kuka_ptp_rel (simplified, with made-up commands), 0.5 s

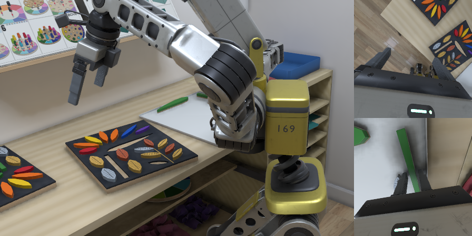R joints 92 107 -95 84 -90 86 6, 242 -640 23, 0 0 -100, -47 -88 0, 29. L joints 7 131 30 99 -49 89 -156, 365 319 386, 40 -2 -91, -5 -100 0, 110. Torso joints 280. Base. Camera -46 1120 668, 24 -89 -38, -97 -23 -7

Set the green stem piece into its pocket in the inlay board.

R: PTP_REL {A1 -0.01, A2 0.00, A3 0.16, A4 0.00, A5 -0.03, A6 0.16, A7 0.00}
R: GRIP(7.2)
